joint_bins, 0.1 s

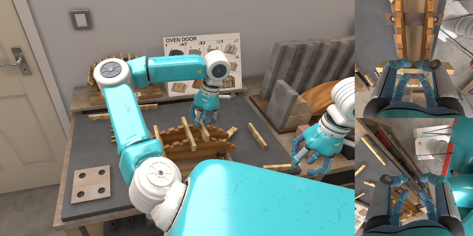R joints 115 48 -67 126 121 -82 -25, 261 -60 1076, 0 11 -99, -64 76 8, 37, tips 0 -25 123, 25 0 123, 0 25 123, -25 0 123. L joints 96 66 -69 114 -70 102 -35, 389 240 1030, -7 12 -99, -26 -96 -10, 13, tips 0 13 121, 14 0 122, 0 -13 123, -14 0 123. Torso joints 389. Base. Camera -212 160 1551, 74 20 -64, 28 -96 3

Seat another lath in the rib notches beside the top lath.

128 128 128 128 128 128 128 74 128 128 128 128 128 128 128 128 128 128 128 128 128 128 128 128 128 128 128 0 128 128 128 128 128 128 128 128 128 128 128 127 128 128 128 128
